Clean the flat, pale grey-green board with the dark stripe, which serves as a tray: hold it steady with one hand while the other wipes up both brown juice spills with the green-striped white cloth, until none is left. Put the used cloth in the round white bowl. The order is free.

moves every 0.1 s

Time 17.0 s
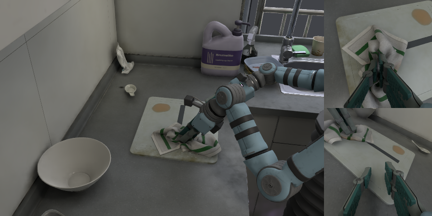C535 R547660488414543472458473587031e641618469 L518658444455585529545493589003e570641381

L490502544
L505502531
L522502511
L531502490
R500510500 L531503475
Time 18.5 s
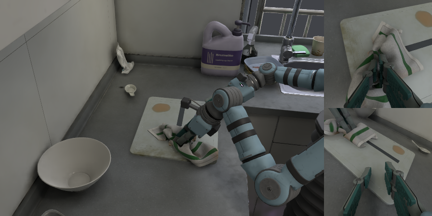C535 R547660488415544472458473586031e641618469 L516658440455584530545492589003e567640377

L488502554503504506500
L489502555504505506500
R499510500 L489502555505505506500
L489502555505505506500
L490502555505505506500
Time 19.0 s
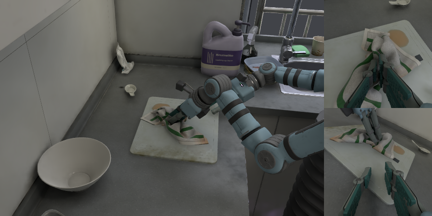C535 R547660488415544472458473586031e641618469 L511658466450578539553491585003e572637400

L491502555504505506500
L489502554504504505500
L485503553504504504500
R500510501 L480503545
L474503535
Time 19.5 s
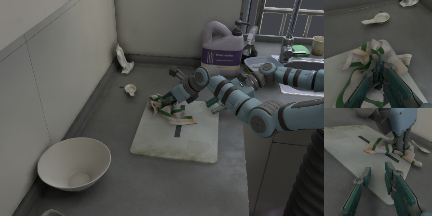C535 R547660488414544472458473587031e641618469 L504658492448572546558491581003e570623419

L470503520501501501500
R499511501 L467503505
L472503490
L482503480
R500511501500500497500 L492504474
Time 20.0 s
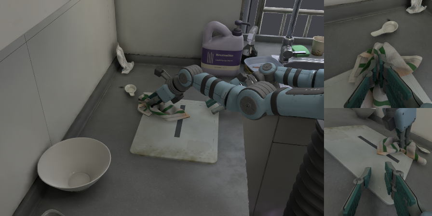C535 R547660488414543472458473587030e641618469 L492658492447571547559491580003e561610421

L503504468
R500510501 L514504464
L525503467
L531504472
L532504488
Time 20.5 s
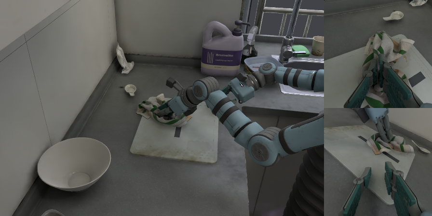C535 R547660488414543472458473587030e641618469 L503658473447570547559491580003e568633403

L527504506
R499511501 L509504525
L492503538
L479502543
L473502542
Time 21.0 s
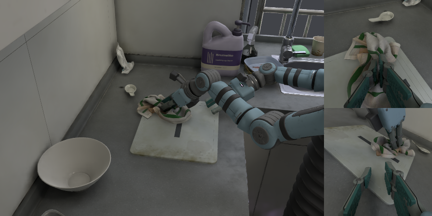C535 R547660488414543472458473587030e641618469 L503658488447571546559491581003e570628413

L473502534
L475502525
R499510500 L481502508
L487503492
L497503477
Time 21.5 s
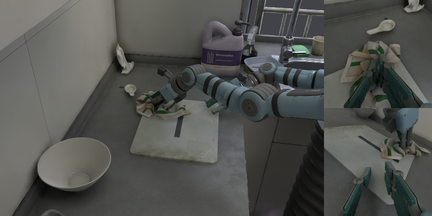C535 R547660488414544472458473587030e641618469 L494658494447571546559491580003e563612422

L507503467
L515503462
R500510501 L520504462
L525504471
L527504486
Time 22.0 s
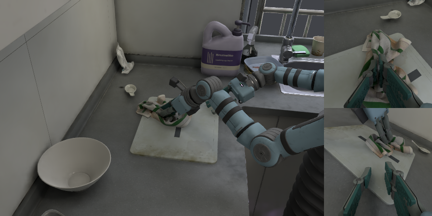C535 R547660488414544472458473587030e641618469 L505657474447570547559491580003e570634403

L520504510
R500511501 L509504532
L495504544
L485503547
L476502542
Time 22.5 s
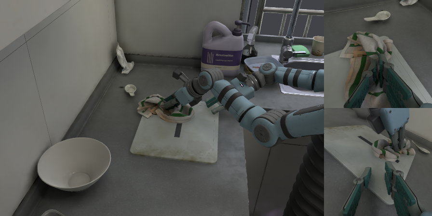C535 R547660488414543472458473587031e641618469 L507658489447571546559491581003e572628415

R499511500 L471502533
L468502517
L468503501
L473503485
R500510501 L480503472500500499500
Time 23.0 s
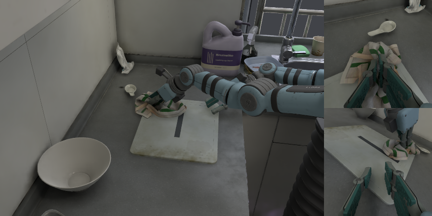C535 R547660488414543472458473587031e641618469 L492658492447571547559491580003e562608423

L487503461499500498500
L491503454498500498500
L494503450498500498500
L494504449497500498500
L494504450497500497500
